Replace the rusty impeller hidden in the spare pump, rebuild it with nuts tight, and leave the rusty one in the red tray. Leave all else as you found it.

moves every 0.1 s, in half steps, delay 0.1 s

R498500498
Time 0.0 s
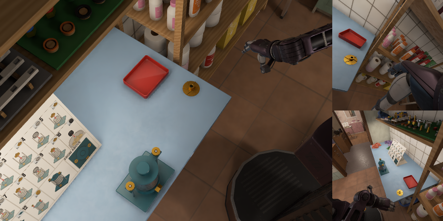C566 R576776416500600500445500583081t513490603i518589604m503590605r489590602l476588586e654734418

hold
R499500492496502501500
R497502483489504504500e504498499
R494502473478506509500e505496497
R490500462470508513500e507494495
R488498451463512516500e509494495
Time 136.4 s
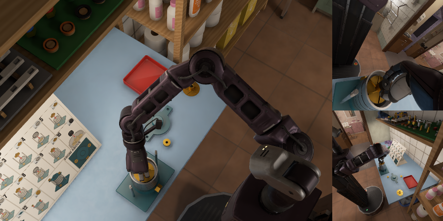C566 R482787324500600500505500400025t512521604i521558605m505558606r492535547l482535543e528708372

R502498496500620500500t501499500m500502500r500500502l500499503
R500498494500618500500i499500500m500501499r500499503
R500498497500620500500r500498506l501498505
R500498500501618501500r500499505l500499502e483450421
R501500501501620501500r500500503l501498503e476476438
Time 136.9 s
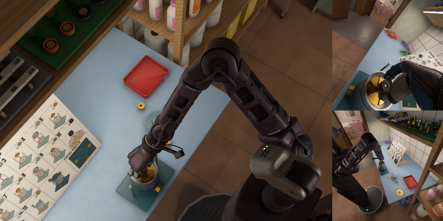C566 R482787323501600499416500445030t512518604i520560605m505560605r492534550l482534546e532690362

R503500503503618500500r500500502e472504463
R503502503501618499500e464532487
R504502502501618499500r500500502l500500501e457560503
R503502500501616499500e451582512
R504502499502610496500e452584503
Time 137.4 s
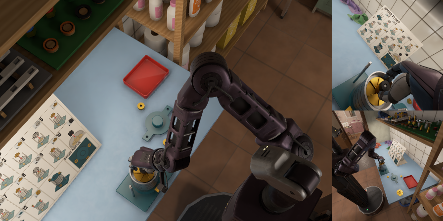C566 R481787324499600499411499545030t512518604i520560605m505560605r492534554l482532549e524693354

R506502497502570496500l500501501
R506500497501530499500
hold
hold
hold
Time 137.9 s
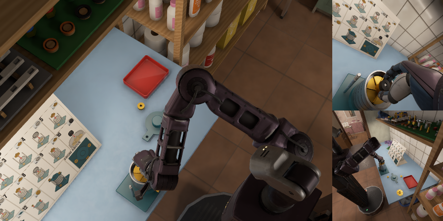C566 R482787324500600499446500584030t512518604i520560605m505560605r492534555l482533550e518704354

hold
hold
R500502500
hold
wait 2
Rt500505500i500496500m500496500
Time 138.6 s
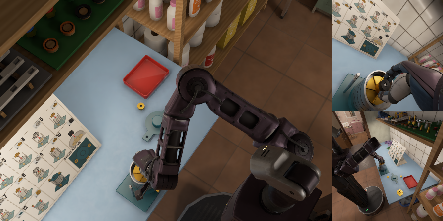C566 R482787324500600500445500584030t512518604i520560605m505560605r492534555l482533550e518704355

R500498497
Rt500505500i500496500m500496500
R500500497500498500500t500499500i500496500m500496500
R501500499500496500500i500496500m500496500
R501500499500488500500i501500500m500498500
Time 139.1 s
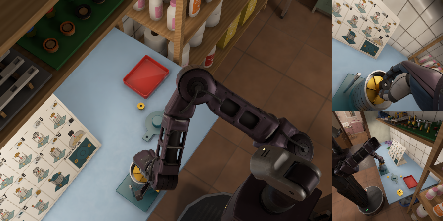C566 R482787324500600500445500583023t512520605i520556605m505555605r492534555l482533550e518704354

R500500497500452500500t501507499i500498499m500499499e519480515
R500500497500412500500t501512497i499496498m500497498r500500498l500500498
R503498497500388500500t501514497i499495499m500496498e552498579
R503498500500382500500t500513497i499494499m500495498r500500497l501500498
R501498501500384500500m500494498l501500498
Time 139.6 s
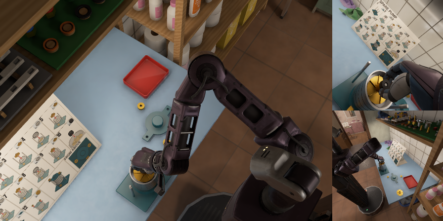C566 R482787324501600500406501534019t514523604i520555605m505555605r492534554l482533548e524702363

R500498500500384500500i499492498m500493498r500500498e556486547
R499498499499384501500t498511497r499500498l500500498e535460506
R500500497499384501500r499500498l500500498
R499498499499396501500
R497496497499408501500i499493498r500500498l500500498e474472448
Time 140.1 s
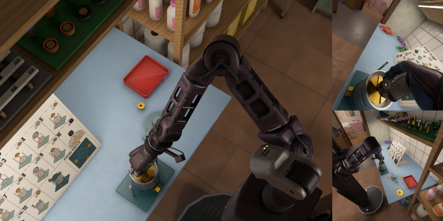C566 R482787324500600500422500438019t513523604i520555605m505555605r491534551l482533546e534696370

R500498497500412500500e476506476
R501498499500402497500e474534501
R501498499501390499500t499513496i499495498m500495498r500501498l500501499e470558514
R501498499501386499500e466578519
R500498500501398499500e467580514
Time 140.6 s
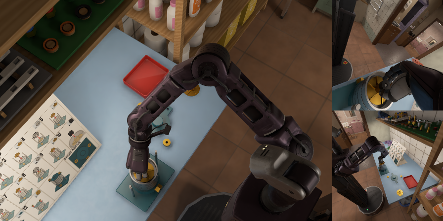C566 R482787324500600499499499400019t513523604i520554605m505554605r492534548l482534544e527698365

R500498500501440499500
hold
hold
hold
hold
R500498497500502500500t500507498i499496499m500495498r500501500e504504507
